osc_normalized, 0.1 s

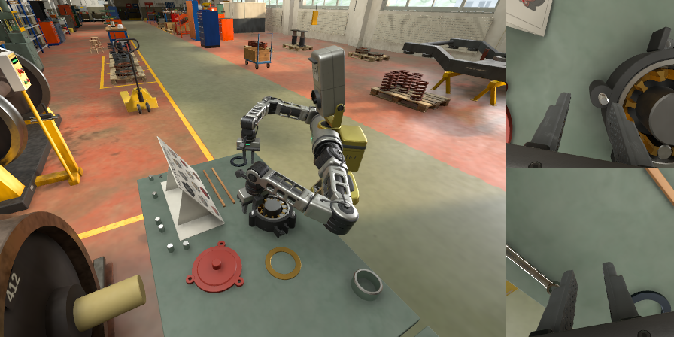R 409 69 124, 0 0 -100, 100 7 0, 28. L 349 385 110, 16 -15 -98, -77 -64 -2, 40. Base. Camera 238 1043 774, 12 -81 -58, -99 -15 0

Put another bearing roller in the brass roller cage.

[0.000, 0.000, 0.000, 0.000, 0.000, 0.000, 0.49, 0.090, 0.155, 0.002, -0.010, -0.009, 0.103, 0.27, 0.000, 0.000, 0.000]
